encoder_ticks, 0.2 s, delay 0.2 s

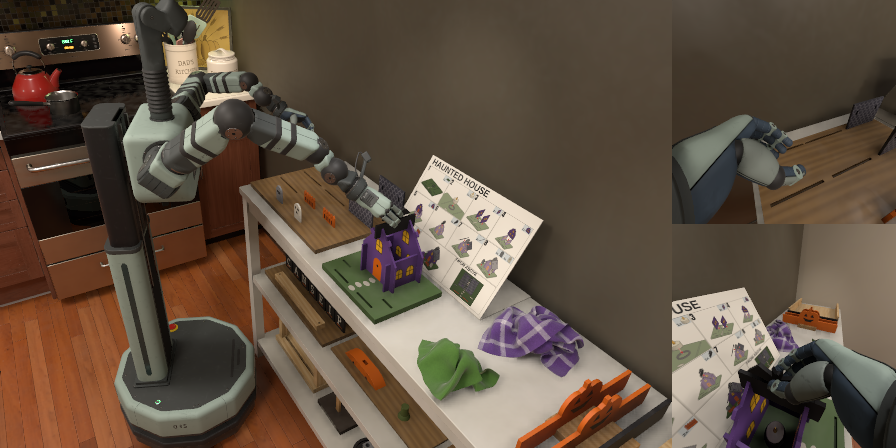R joints 139 23 16 91 32 12 52, 676 -323 216, 65 28 -71, 41 -91 1, 6, tips 13 32 104, 18 50 104, 2 51 104, -10 58 103. L joints 119 89 74 127 47 11 -14, 485 285 185, 29 -64 -71, -91 -42 1, 28, tips 13 -19 104, 18 -60 105, 3 -60 105, -10 -60 102. Torso joints 727. Base. Camera 350 -1475 943, 12 83 -54, 99 -13 3
3628,2305,2234,3082,2414,2189,2639,6,13,32,104,18,50,104,2,51,104,-10,58,103,3397,3065,2886,3497,2585,2173,1893,28,13,-19,104,18,-60,105,3,-60,105,-10,-60,102,727,0,0,2048

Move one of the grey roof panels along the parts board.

3665,2311,2232,3097,2424,2171,2632,35,13,16,104,17,64,105,3,64,105,-10,68,103,3338,2774,2839,3407,2487,2304,2029,28,13,-20,105,18,-60,105,3,-61,106,-10,-60,102,727,0,0,2048
